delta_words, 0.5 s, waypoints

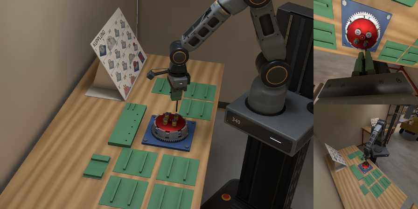R 108 917 1405, 1 100 0, -22 0 98, 4. Base. Camera 1088, 2 56 83, 100 -4 0

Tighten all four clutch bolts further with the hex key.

R down 9 ccw 1 close 4 B500500500
